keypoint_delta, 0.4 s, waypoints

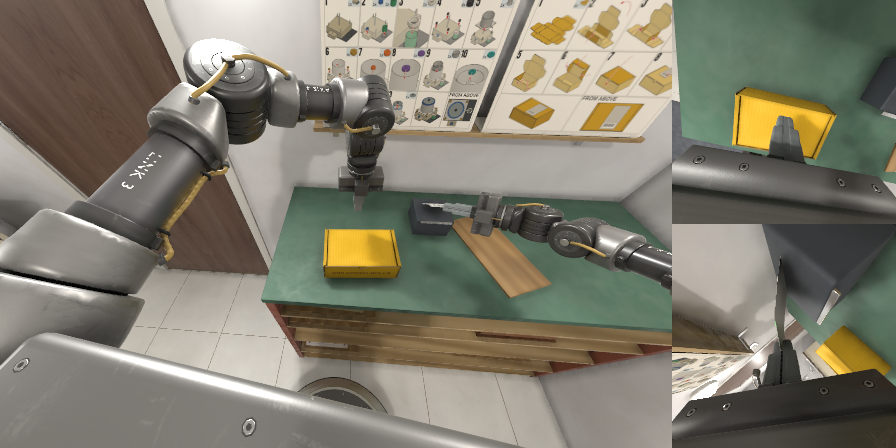R 334 477 472, -78 29 56, -3 87 -50, 0. L 62 455 457, 1 100 0, 100 -1 -1, 0. Base. Camera 626, 0 76 65, 100 0 0

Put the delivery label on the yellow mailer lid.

R356480434494496493495489498 L500500500501500500501500500 B500500500
